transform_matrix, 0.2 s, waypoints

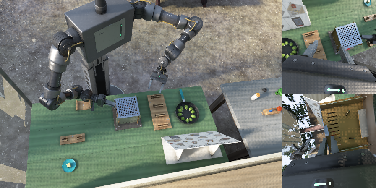R 340 -137 144, 82 57 -12, -7 -12 -99, 13. L 482 108 317, 29 -49 -82, -86 -51 0, 70. Base. Camera 838 -495 1460, -30 38 -87, 65 75 11
right matrix: 0.576 -0.065 0.815 0.340 -0.816 -0.118 0.566 -0.137 0.060 -0.991 -0.121 0.144; gripper: 0.013
left matrix: 0.413 -0.863 0.293 0.482 -0.708 -0.506 -0.493 0.108 0.573 -0.004 -0.820 0.317; gripper: 0.070
base: 0.000 0.000 0.000

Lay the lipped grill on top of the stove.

right matrix: 0.576 -0.068 0.815 0.334 -0.815 -0.127 0.565 -0.148 0.065 -0.989 -0.129 0.147; gripper: 0.053
left matrix: 0.440 -0.833 0.334 0.492 -0.673 -0.552 -0.492 0.140 0.594 -0.008 -0.804 0.296; gripper: 0.050
